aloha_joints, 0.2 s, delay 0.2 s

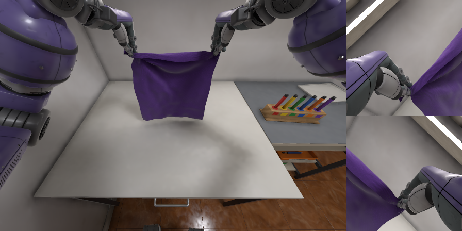R joints 103 46 -51 114 52 -83 38, 573 -141 1182, 34 -1 -94, 90 29 32, 0, tips 18 44 123, 22 55 127, 4 47 125, -13 47 121. L joints 90 34 -31 114 43 -95 26, 574 141 1182, 34 0 -94, -90 30 -33, 0, tips 15 -39 125, 24 -51 126, 7 -51 125, -11 -43 56. Torso joints 446. Base. Head 0 49. Camera 159 2 1327, 66 0 -75, 0 -100 0
[1.562, 0.586, -0.539, 1.983, 0.744, -1.657, 0.452, 0.00, 0.015, -0.039, 0.125, 0.024, -0.051, 0.126, 0.007, -0.051, 0.125, -0.011, -0.043, 0.056, 1.795, 0.799, -0.891, 1.991, 0.904, -1.454, 0.664, 0.00, 0.018, 0.044, 0.123, 0.022, 0.055, 0.127, 0.004, 0.047, 0.125, -0.013, 0.047, 0.121, 0.446, 0.000, 0.000, 0.000, 0.002, 0.850]

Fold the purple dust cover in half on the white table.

[1.563, 0.585, -0.540, 1.983, 0.742, -1.658, 0.451, 0.00, 0.023, -0.086, 0.095, 0.016, -0.026, 0.113, 0.003, -0.029, 0.111, -0.011, -0.043, 0.056, 1.793, 0.802, -0.889, 1.994, 0.905, -1.452, 0.664, 0.00, 0.022, 0.084, 0.095, 0.019, 0.024, 0.110, 0.006, 0.033, 0.116, -0.013, 0.047, 0.122, 0.446, -0.039, -0.061, 0.001, 0.002, 0.850]
